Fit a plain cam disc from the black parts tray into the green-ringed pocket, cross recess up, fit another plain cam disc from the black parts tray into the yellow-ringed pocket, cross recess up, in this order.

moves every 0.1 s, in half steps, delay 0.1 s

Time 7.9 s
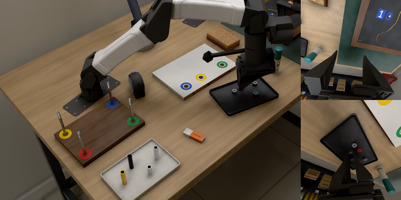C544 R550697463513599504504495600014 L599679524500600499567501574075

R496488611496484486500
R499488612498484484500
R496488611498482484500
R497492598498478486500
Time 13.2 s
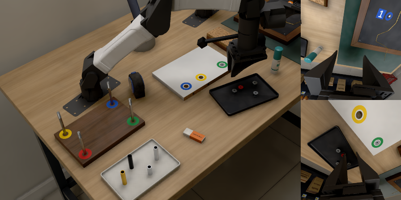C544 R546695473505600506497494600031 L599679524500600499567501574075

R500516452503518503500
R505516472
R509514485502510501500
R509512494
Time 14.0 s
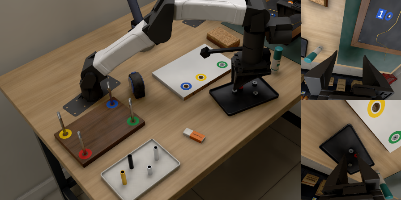C544 R547698464504600506507494600031 L599679524500600499567501574075

hold
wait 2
R501512502499502502500
R499520502495502503500
R501528504495500505500
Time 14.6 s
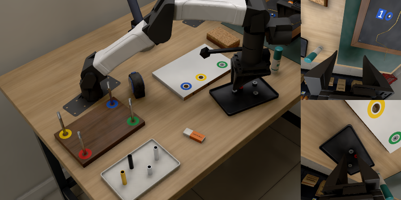C544 R546698464504600506507494600031 L599679524500600499567501574075

R504532501
R510530499
R513526501
R512518499497502497500
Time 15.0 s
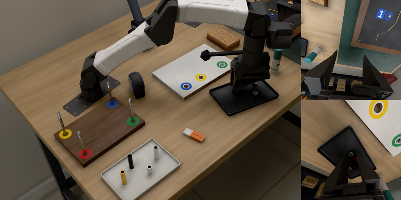C544 R546702465501600505507495600031 L599679524500600499567501574075

R508510500
R504506501499502496500
hold
R506496500
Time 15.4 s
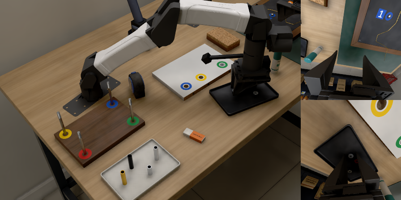C544 R547705465501600504507495600031 L599679524500600499567501574075

R506494500499502496470
hold
hold
hold
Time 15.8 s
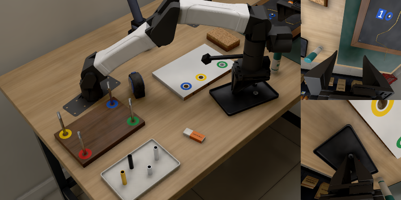C544 R547705465502600505507495600014 L599679524500600499567501574075

hold
hold
R504494499499502496510
R504494499499502496508
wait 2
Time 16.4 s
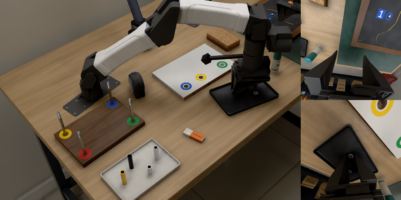C544 R547705465502600505507495600022 L599679524500600499567501574075

R504496501498500499500
R500496500499500502500
R498496501
hold
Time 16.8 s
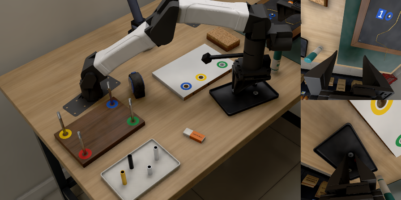C544 R548704465503600504507496600022 L599679524500600499567501574075

hold
R496502499
hold
R498504499499502502478
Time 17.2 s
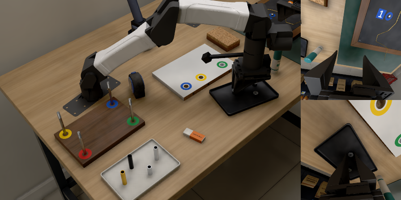C544 R547704465502600504507496600022 L599679524500600499567501574075

hold
hold
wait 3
R504486499498494494500
R504468501497490488500
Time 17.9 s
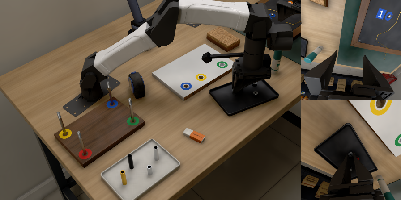C544 R547704465502600504507496600014 L599679524500600499567501574075

R482450517496488486500
R454440537496488485500
R424450557496488486500
R410470567496486486500
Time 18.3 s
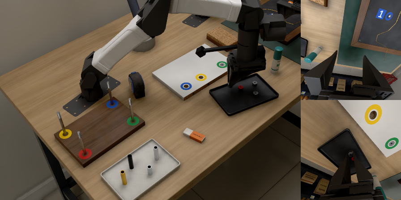C544 R542697468505600504502496600014 L599679524500600499567501574075

R420488565497486482500
R438502556497486480500
R466512542499486480500
R487518528499488482500
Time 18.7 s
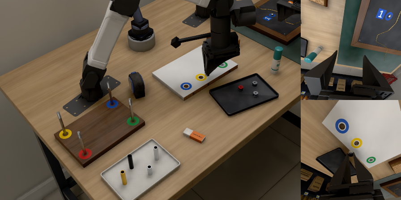C544 R527694477507600504494497600014 L599679524500600499567501574075

R500520516498490486500
R505516509
R507510502
R506504498
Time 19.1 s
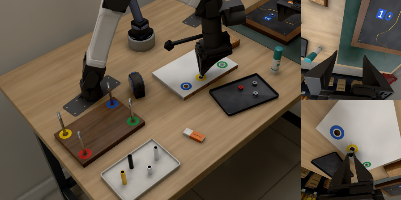C544 R524698482512599504488497599014 L599679524500600499567501574075

hold
R503500497
hold
hold
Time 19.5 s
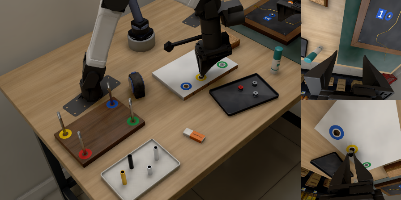C544 R524698482513599504488498599014 L599679524500600499567501574075

hold
R504506501499496496500
R505512505
R503514505
R503512503499496496500
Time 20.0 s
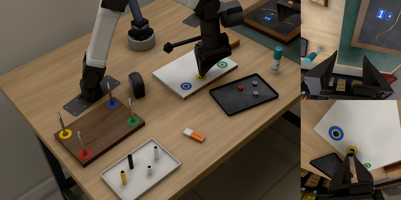C544 R523699482513599504487498599014 L599679524500600499567501574075

R502510501
R500508500
R495508497
R490508494
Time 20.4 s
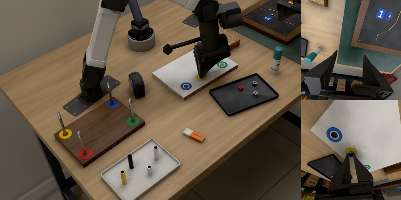C544 R523701483514599504487497599014 L599679524500600499567501574075

hold
hold
R482504494496498516500
R478506494495498526500
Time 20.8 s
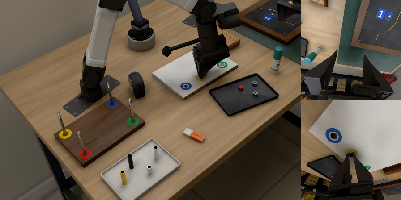C544 R523702482516599505487497599014 L599679524500600499567501574075

R484508494494498531500
R493508496495498526510
R495506495497498519507
hold
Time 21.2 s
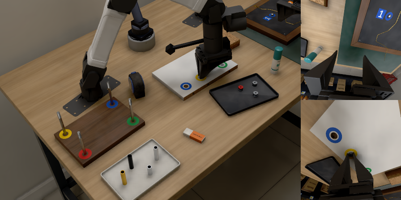C544 R523703482506600503487498599023 L599679524500600499567501574075

hold
hold
hold
R491488498499498504524
R487472497
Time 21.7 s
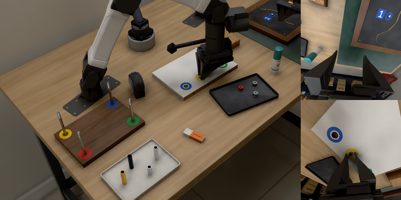C544 R523703482503600503487498599021 L599679524500600499567501574075

R487448489
R484430477501496504500
R478422463
R470424450
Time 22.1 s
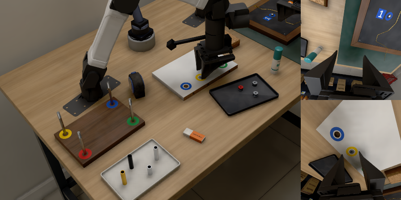C544 R523698481503600503487498599045 L599679524500600499567501574075

R466436449502496506500
R471450452
R478464463503496503500
R485476473502498501500
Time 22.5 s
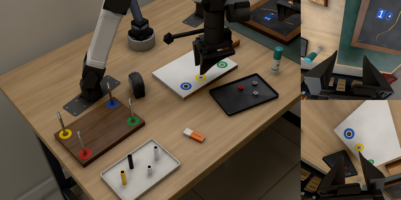C544 R520688473503600503487498599045 L599679524500600499567501574075

R490484484
hold
hold
hold
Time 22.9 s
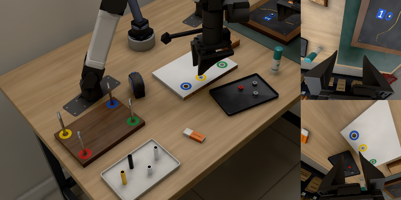C544 R519685470502600503488498599045 L599679524500600499567501574075

hold
hold
hold
hold
